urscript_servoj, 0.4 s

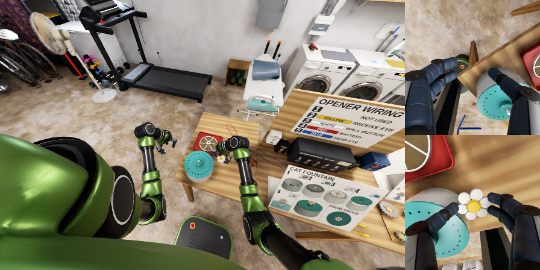R joints -24 14 92 32 -82 126, 523 37 117, 0 0 -100, -18 -98 0, 44, tips 0 -30 144, 12 31 146, -12 32 146. L joints 31 2 114 38 -99 121, 460 368 164, 0 0 -100, 77 -64 0, 49, tips 0 34 145, 12 -32 146, -12 -32 147. Torso joints 719. Base. Camera 104 24 896, 57 19 -80, 31 -95 0
servoj([-0.4135, 0.2422, 1.6014, 0.5671, -1.4276, 2.1992]) # right
rq_move(165) # right
set_thumb([0.000, -0.030, 0.144]) # right
set_index([0.012, 0.031, 0.146]) # right
set_middle([-0.012, 0.032, 0.146]) # right
servoj([0.5365, 0.0398, 1.9981, 0.6613, -1.7206, 2.1190]) # left
rq_move(156) # left
set_thumb([0.000, 0.034, 0.145]) # left
set_index([0.012, -0.032, 0.146]) # left
set_middle([-0.012, -0.032, 0.147]) # left
set_torso([0.719])
set_base([0.000, 0.000, 0.0000])

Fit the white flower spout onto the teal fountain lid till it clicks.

servoj([-0.6187, 0.2806, 1.6966, 0.4710, -1.4524, 2.4291]) # right
rq_move(195) # right
set_thumb([0.000, -0.009, 0.138]) # right
set_index([0.012, 0.012, 0.141]) # right
set_middle([-0.012, 0.012, 0.141]) # right
rq_move(155) # left
set_index([0.012, -0.033, 0.146]) # left
set_middle([-0.012, -0.033, 0.147]) # left
set_base([0.000, 0.000, -0.0002])
